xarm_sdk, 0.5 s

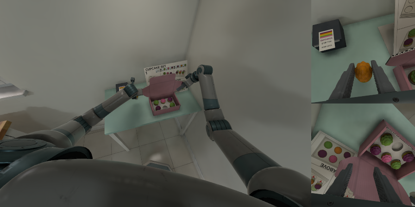R 756 -65 207, 28 38 -88, -83 56 -2, 53. L 655 297 145, 54 20 -82, 35 -94 1, 41. Base. Head 11 54. Camera 127 16 825, 57 11 -82, 20 -98 0
right.set_servo_cartesian([755.5, -64.8, 207.1, -178.9, 28.2, -123.4])
right.set_gripper_position(355)
left.set_servo_cartesian([655.0, 297.4, 144.8, 179.6, -34.9, 20.6])
left.set_gripper_position(275)
base.move(0.0, 0.0, 0.0)
head.move(11.5, 54.5)

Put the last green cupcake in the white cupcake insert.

right.set_servo_cartesian([821.8, -78.6, 229.8, -179.8, 26.0, -107.4])
left.set_servo_cartesian([632.1, 162.2, 143.9, 179.8, -34.2, 19.5])
left.set_gripper_position(269)
base.move(-0.1, 0.0, 0.0)
head.move(11.4, 54.5)
